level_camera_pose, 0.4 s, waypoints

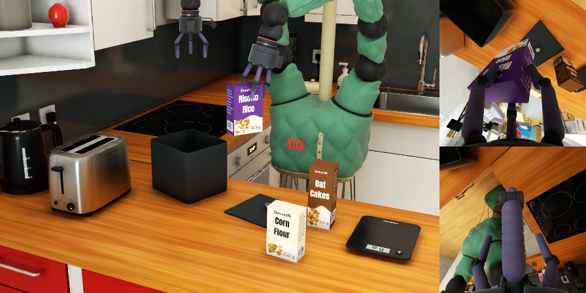R -107 374 2148, 0 100 0, -90 0 44, 102. L 98 415 1726, -28 95 -13, 86 31 42, 59. Camera 770, 0 32 95, 100 0 0
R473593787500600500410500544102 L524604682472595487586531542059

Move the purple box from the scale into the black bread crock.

L489611699469595497595532508049
